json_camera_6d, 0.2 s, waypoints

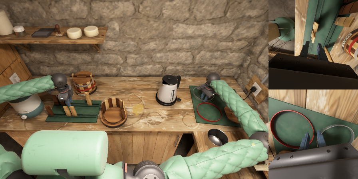R 557 75 1194, 0 71 70, -36 -65 67, 26. L -453 92 1048, 0 72 70, 3 -70 72, 28. Base. Camera 1873, 0 -71 -70
{"right": {"position": [0.557, 0.075, 1.194], "rotation": [-0.932, 0.257, -0.255, -0.362, -0.652, 0.667], "gripper": 0.026}, "left": {"position": [-0.453, 0.092, 1.048], "rotation": [-1.000, -0.015, 0.021, 0.026, -0.698, 0.716], "gripper": 0.028}, "base": [0.000, 0.000, 0.000]}

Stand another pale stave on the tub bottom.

{"right": {"position": [0.558, 0.075, 1.196], "rotation": [-0.932, 0.256, -0.256, -0.362, -0.651, 0.667], "gripper": 0.026}, "left": {"position": [-0.455, 0.099, 1.056], "rotation": [-1.000, -0.019, 0.018, 0.026, -0.699, 0.715], "gripper": 0.028}, "base": [0.000, 0.000, 0.001]}
